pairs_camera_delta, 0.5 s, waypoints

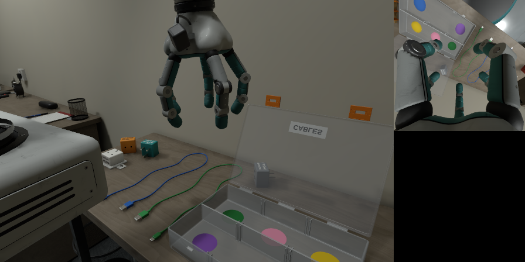R 10 -37 428, 8 93 36, -40 -30 87, 99, tips 0 -63 147, 53 -17 147, 32 44 147, -32 44 147, -53 -17 147. Base. Camera 1120, -4 -94 -35

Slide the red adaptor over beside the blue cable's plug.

position x=-109 y=+17 z=+86 rotation rx=-2.6 ry=-3.9 rz=+1.8 grip=-27 thumb thumb_x=+0 thumb_y=+15 thumb_z=+0 index index_x=-12 index_y=+3 index_z=+0 middle middle_x=-7 middle_y=-10 middle_z=+0 ring ring_x=+7 ring_y=-10 ring_z=+0 little little_x=+12 little_y=+3 little_z=+0 | base forward=+0 left=+0 turn_left=+0.0
